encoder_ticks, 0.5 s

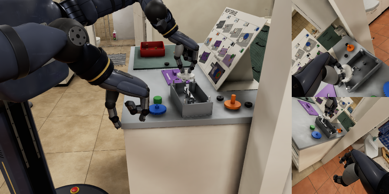R joints 100 54 -95 127 77 -56 32, 452 -107 1005, 0 0 -100, 69 72 0, 27, tips 15 17 124, 15 75 125, 6 43 74, -10 41 66, -21 39 59. L joints 118 61 -119 126 61 -74 87, 499 266 996, -1 0 -100, -95 -30 1, 2, tips 16 -34 124, 16 -57 125, 6 -45 63, -10 -43 56, -22 -41 51. Torso joints 673. Base. Camera 656 -509 1286, -34 83 -45, 93 36 -4
3181,2666,964,3493,2925,1410,2413,27,15,17,124,15,75,125,6,43,74,-10,41,66,-21,39,59,3391,2745,695,3482,2742,1201,3036,2,16,-34,124,16,-57,125,6,-45,63,-10,-43,56,-22,-41,51,673,0,0,2048

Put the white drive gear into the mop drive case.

3181,2666,964,3493,2925,1410,2414,27,15,18,124,15,75,125,6,43,73,-10,41,66,-21,38,59,3350,2743,684,3486,2686,1223,3063,0,18,-46,121,18,-46,121,6,-45,62,-10,-44,55,-21,-41,51,673,0,0,2048
